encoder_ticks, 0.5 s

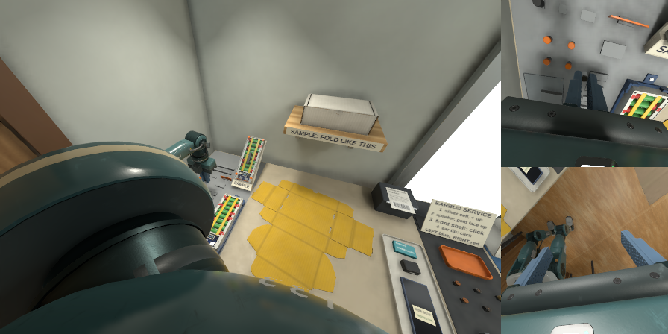R joints 30 107 -6 123 -64 102 -150, 284 -395 400, 0 0 -100, 0 -100 0, 110. L joints -17 56 23 86 -123 89 9, 305 591 67, 1 1 -100, 43 -90 -1, 10. Torso joints 478. Base. Head 47 41. Camera 87 61 612, 51 55 -66, 73 -68 0
2392,3263,1978,3446,1323,3210,345,110,1853,2683,2310,3029,648,3064,2154,10,478,0,0,2048,2582,2517

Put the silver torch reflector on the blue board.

2393,3263,1977,3446,1323,3210,345,110,1649,2554,2413,3338,594,3110,2289,8,478,0,0,2048,2581,2517
